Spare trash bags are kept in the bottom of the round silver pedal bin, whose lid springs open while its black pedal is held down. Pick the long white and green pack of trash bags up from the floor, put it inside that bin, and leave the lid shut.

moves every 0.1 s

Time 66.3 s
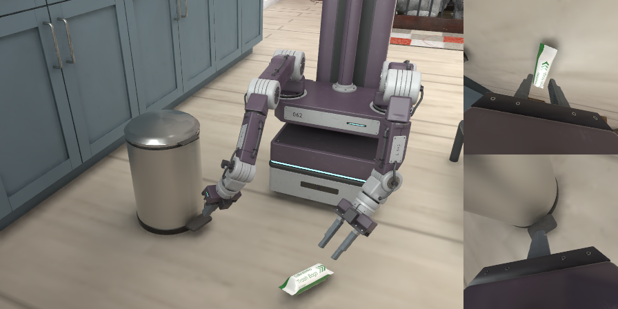C530 R474720538455583533583525549000e523623561 L563713485440575472560519422039e612604522

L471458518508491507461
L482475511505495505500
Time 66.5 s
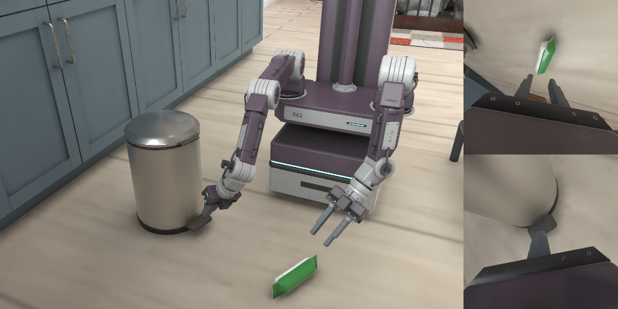C530 R474720538455583533583525549000e523623561 L557705489438574472564525427030e608596526

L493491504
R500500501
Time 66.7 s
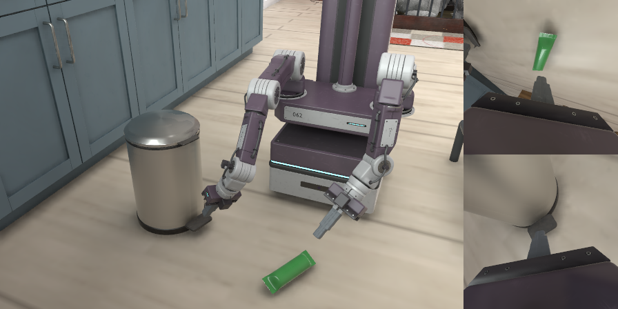C530 R474720538455583533583525549000e523623561 L557705489438573473564527428000e608594527

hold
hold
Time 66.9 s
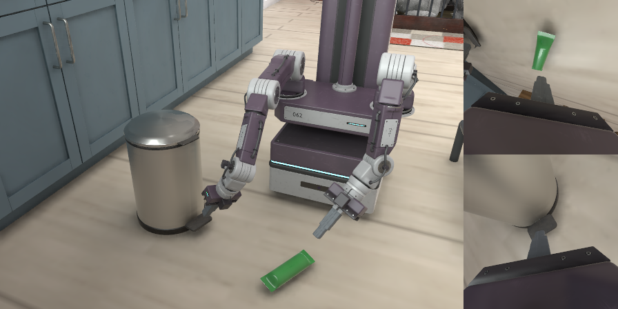C530 R474720538455583533583525549000e523623561 L557705489438573473563527427000e608594527

hold
L503505512499501499540
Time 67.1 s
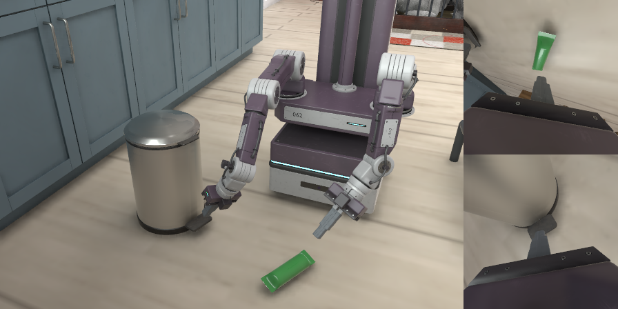C530 R474720538455583533583525549000e523623561 L557705489438573473563527427000e608594527

L506513523498501497540
L502524524496501496540
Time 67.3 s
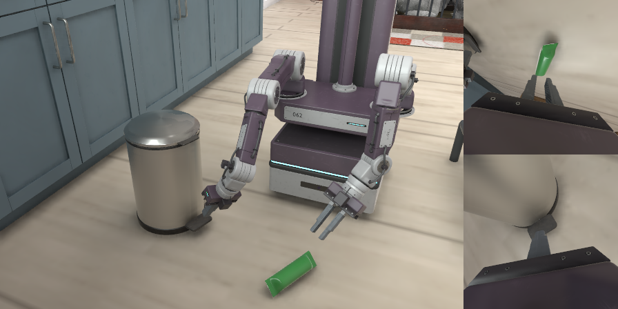C530 R474720538455583533583525549000e523623561 L558709495439574472563524426036e607595527

L496533519495501495540
L489541509496501496540
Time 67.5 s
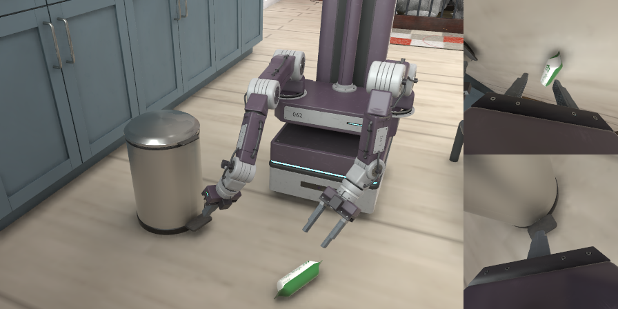C530 R474720538455583533583525549000e523623561 L557717498442575470563519425076e602600527

L483544498498501498522
L481542494499500500500
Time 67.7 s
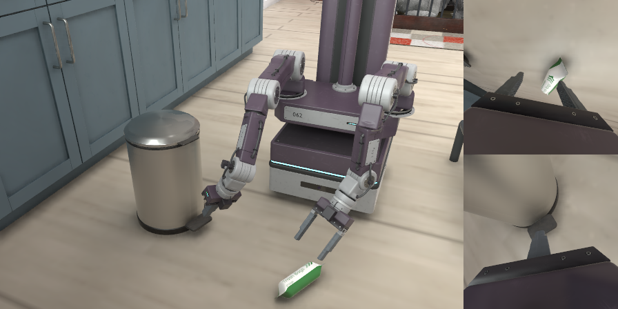C530 R474720538455583533583525549000e523622561 L553727497442576470563518424083e598610527

L483536494
L500499501
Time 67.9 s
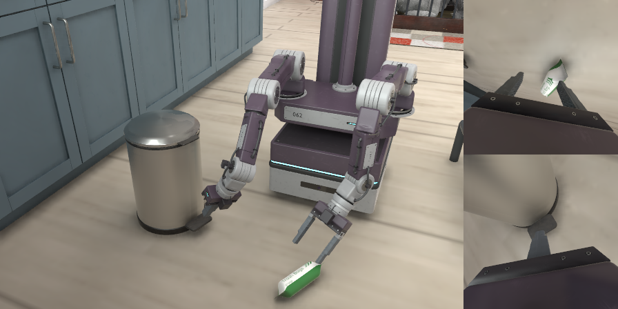C530 R474720538455583533583525549000e523622561 L552728497442575469563517424083e597613527

hold
R500499500
